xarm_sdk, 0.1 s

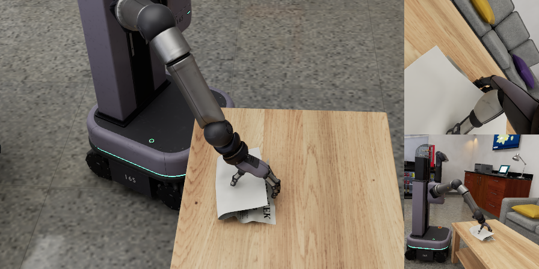R 548 -337 454, -3 -5 -100, 93 36 -5, 81, tips 13 -17 100, 17 90 103, 4 92 104, -10 88 101. Camera 1109 -1379 1699, -42 61 -67, 85 53 -5
arm.set_servo_cartesian([548.2, -337.2, 454.0, -177.3, 2.2, 111.0])
arm.set_gripper_position(850)
arm.move_thumb(12.8, -17.0, 100.0)
arm.move_index(17.3, 89.6, 103.2)
arm.move_middle(3.7, 91.6, 103.5)
arm.move_ring(-10.1, 87.7, 100.9)

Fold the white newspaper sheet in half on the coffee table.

arm.set_servo_cartesian([548.9, -336.3, 490.0, -177.4, 2.6, 111.0])
arm.move_thumb(14.8, -23.0, 96.0)
arm.move_index(17.2, 100.9, 96.8)
arm.move_middle(3.8, 101.5, 97.6)
arm.move_ring(-10.1, 101.7, 94.9)
